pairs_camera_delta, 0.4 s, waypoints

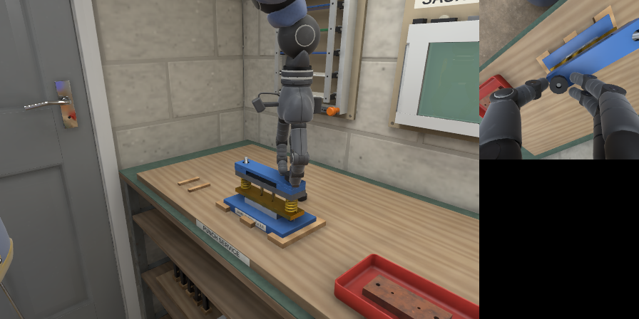R 111 24 668, 1 94 33, -3 -33 94, 38, tips 0 -31 177, 15 29 178, -15 30 178. Camera 1170, -2 -94 -34

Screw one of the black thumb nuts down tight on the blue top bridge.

position x=+1 y=-1 z=+0 rotation rx=-0.7 ry=-43.6 rz=-15.4 grip=-1 thumb thumb_x=+0 thumb_y=-1 thumb_z=+0 index index_x=+0 index_y=+0 index_z=+0 middle middle_x=+0 middle_y=+0 middle_z=+0
